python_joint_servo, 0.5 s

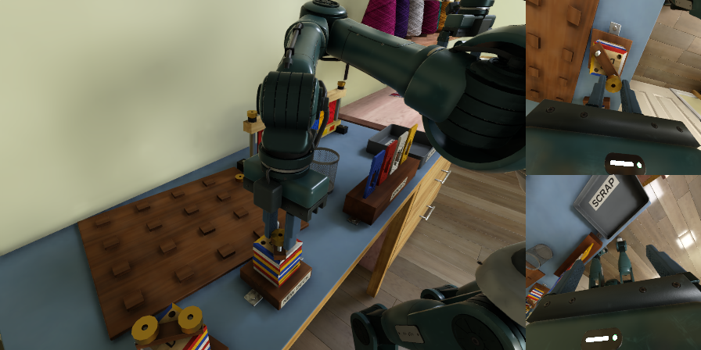R joints 113 35 -86 104 -67 102 -108, 400 -116 301, 0 0 -100, 0 -100 0, 110. L joints 103 15 89 137 -97 -79 151, 87 487 137, 0 0 -100, -85 -53 0, 27. Torso joints 409. Base. Camera -196 607 439, 81 -25 -53, -29 -96 2
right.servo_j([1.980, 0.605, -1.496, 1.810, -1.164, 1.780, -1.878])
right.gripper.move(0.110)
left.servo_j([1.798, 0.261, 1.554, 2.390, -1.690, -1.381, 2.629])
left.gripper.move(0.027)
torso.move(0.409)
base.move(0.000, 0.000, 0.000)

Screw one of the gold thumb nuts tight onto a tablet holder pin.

left.servo_j([1.783, 0.271, 1.607, 2.392, -1.642, -1.357, 2.619])
left.gripper.move(0.014)
